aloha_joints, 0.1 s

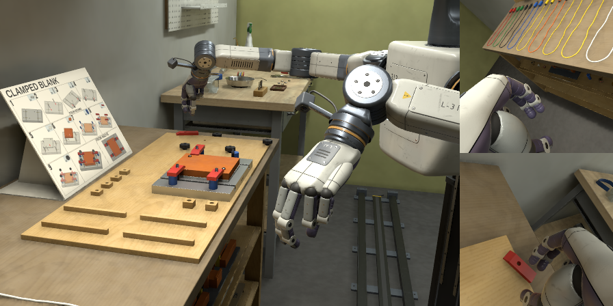R joints 78 75 -73 71 51 -84 76, 526 -692 110, 1 3 -100, 18 -98 -3, 34, tips 15 22 124, 24 71 125, 6 71 125, -10 40 66, -21 39 60. L joints 93 81 -84 120 58 -84 72, 505 413 167, 4 0 -100, -85 -53 -4, 32, tips 15 -23 124, 23 -70 126, 6 -70 125, -10 -40 66, -22 -39 59. Torso joints 666. Base. Camera 752 1081 494, -20 -94 -29, -98 20 3
[1.631, 1.408, -1.469, 2.097, 1.020, -1.465, 1.248, 0.33, 0.015, -0.023, 0.124, 0.023, -0.070, 0.126, 0.006, -0.070, 0.125, -0.010, -0.040, 0.066, -0.022, -0.039, 0.059, 1.356, 1.311, -1.278, 1.233, 0.894, -1.458, 1.324, 0.35, 0.015, 0.022, 0.124, 0.024, 0.071, 0.125, 0.006, 0.071, 0.125, -0.010, 0.040, 0.066, -0.021, 0.039, 0.060, 0.666, 0.000, 0.000, 0.000]

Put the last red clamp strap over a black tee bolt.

[1.633, 1.410, -1.468, 2.097, 1.022, -1.465, 1.247, 0.33, 0.015, -0.023, 0.124, 0.023, -0.070, 0.126, 0.006, -0.070, 0.125, -0.010, -0.040, 0.066, -0.021, -0.040, 0.059, 1.386, 1.214, -1.303, 0.993, 0.855, -1.461, 1.349, 0.36, 0.015, 0.023, 0.125, 0.024, 0.072, 0.125, 0.006, 0.071, 0.125, -0.010, 0.041, 0.066, -0.021, 0.039, 0.059, 0.665, 0.000, 0.000, 0.000]
